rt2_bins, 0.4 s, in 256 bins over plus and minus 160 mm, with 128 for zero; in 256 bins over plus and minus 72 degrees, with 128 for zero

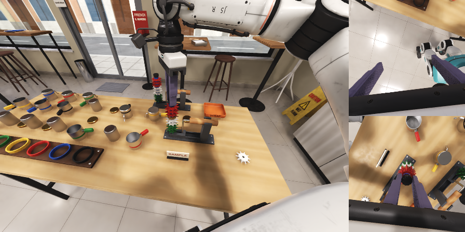R 494 -133 1061, 0 0 -100, 100 -1 0, 27. L 255 360 1240, 0 0 -100, 0 -100 0, 128. Base. Head -19 42. Camera 149 -27 1309, 70 -24 -67, -32 -95 0

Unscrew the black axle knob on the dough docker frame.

0 128 128 128 128 128 217 255 128 128 128 128 128 128 0 128 128 128 128 128
